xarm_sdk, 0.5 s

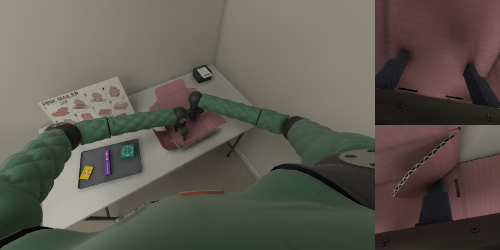R 681 -198 20, 0 -1 -100, 29 -96 1, 0. L 598 -85 15, 0 1 -100, -96 -29 0, 80. Base. Camera 129 -17 880, 51 -12 -85, -23 -97 0
right.set_servo_cartesian([680.6, -197.6, 20.1, 179.7, 0.0, 16.8])
right.set_gripper_position(0)
left.set_servo_cartesian([597.8, -85.4, 14.8, -180.0, 0.3, -73.2])
left.set_gripper_position(617)
base.move(0.0, 0.0, 0.0)

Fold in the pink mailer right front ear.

right.set_servo_cartesian([660.8, -283.9, 39.4, 191.1, -0.1, 16.9])
left.set_servo_cartesian([596.7, -86.1, 4.5, -180.0, 0.2, -73.2])
